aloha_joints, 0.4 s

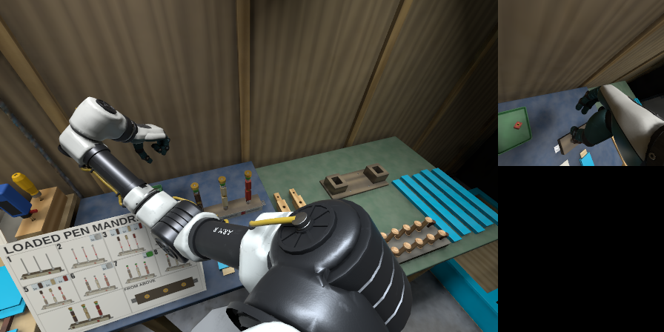R joints 47 2 71 -38 -110 71, 555 -353 1087, 1 0 -100, 2 -100 0, 32, tips 15 23 124, 23 71 125, 6 70 125, -10 40 66, -21 39 59. Torso joints 447. Base. Head -58 45. Camera 37 -73 1552, 38 -60 -71, -85 -53 0
[0.817, 0.039, 1.237, -0.670, -1.926, 1.248, 0.34, 0.015, 0.023, 0.124, 0.023, 0.071, 0.125, 0.006, 0.070, 0.125, -0.010, 0.040, 0.066, -0.021, 0.039, 0.059, 0.447, 0.000, 0.000, 0.000, -1.009, 0.782]

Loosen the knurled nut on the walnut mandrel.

[0.645, 0.110, 1.559, -0.530, -1.885, 0.937, 0.33, 0.014, 0.023, 0.124, 0.024, 0.071, 0.125, 0.006, 0.070, 0.125, -0.010, 0.040, 0.066, -0.021, 0.039, 0.059, 0.447, 0.000, 0.000, 0.000, -1.009, 0.782]
